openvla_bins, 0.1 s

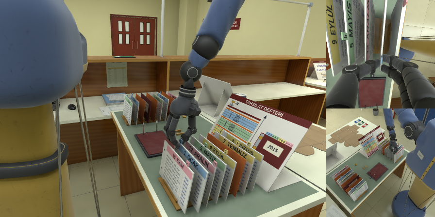R 60 124 768, -14 96 26, -91 -2 -42, 0, tips 0 -10 175, 15 10 177, -15 10 177. Base. Camera 1333, 3 -94 -33

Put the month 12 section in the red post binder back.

128 130 127 130 128 128 0 128 128 128 128 128 128 128 128 128 128 128 128
